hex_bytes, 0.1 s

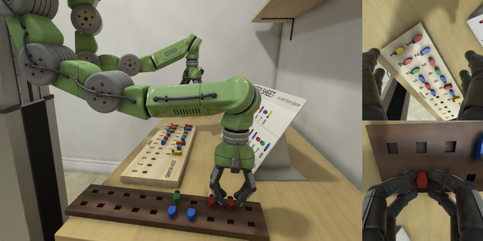R 128 335 494, 0 100 0, -99 0 17, 18, tips 19 -17 147, 18 17 147, -18 16 147, -18 -17 147. L 53 191 1115, 0 100 0, 74 0 -68, 126, tips 18 74 147, 18 -74 147, -18 -74 147, -18 74 147. Base. Camera 379, 0 27 96, 100 -1 0

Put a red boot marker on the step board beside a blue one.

7FF803820800800800F1E800800800800800800800800800800800800800800800800800800000800800800800800800800800800800800800800800800
